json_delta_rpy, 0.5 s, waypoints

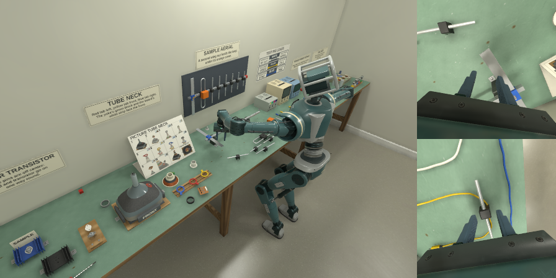R 271 -598 52, 0 -1 -100, -100 4 0, 44. L 462 351 119, 1 0 -100, 75 67 1, 44. Base. Camera -446 1325 1113, 58 -55 -60, -68 -74 1

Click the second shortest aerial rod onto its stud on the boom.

{"right": {"position": {"x": -0.2, "y": 0.0, "z": -0.2}}, "left": {"position": {"x": -114.3, "y": -25.1, "z": -31.7}, "rotation": {"roll": 0.3, "pitch": 0.1, "yaw": -52.4}}, "base": {"forward": 0.2, "left": 0.1, "turn_left": 0.0}}
